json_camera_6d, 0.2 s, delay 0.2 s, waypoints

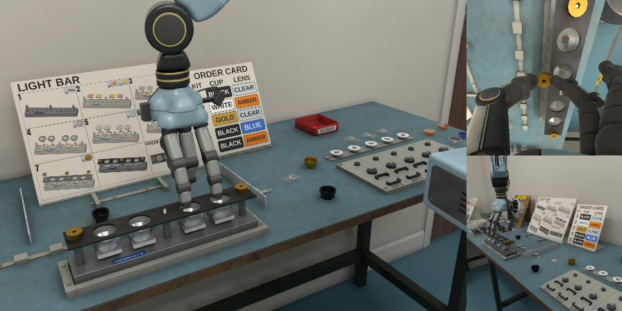R -101 35 887, 4 92 39, 46 33 -82, 19, tips 0 -23 175, 30 94 176, 0 20 178, -30 94 176. Base. Camera 1308, -4 -92 -39
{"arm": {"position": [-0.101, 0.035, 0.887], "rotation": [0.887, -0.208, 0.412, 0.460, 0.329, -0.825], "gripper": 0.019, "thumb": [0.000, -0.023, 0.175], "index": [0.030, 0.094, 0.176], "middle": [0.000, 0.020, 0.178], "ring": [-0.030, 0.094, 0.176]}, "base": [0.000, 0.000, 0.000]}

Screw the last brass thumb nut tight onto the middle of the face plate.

{"arm": {"position": [-0.123, 0.060, 0.829], "rotation": [0.069, -0.378, 0.923, 0.997, -0.001, -0.075], "gripper": 0.004, "thumb": [0.000, -0.010, 0.170], "index": [0.030, 0.094, 0.176], "middle": [0.000, -0.002, 0.169], "ring": [-0.030, 0.095, 0.175]}, "base": [0.000, 0.000, -0.001]}
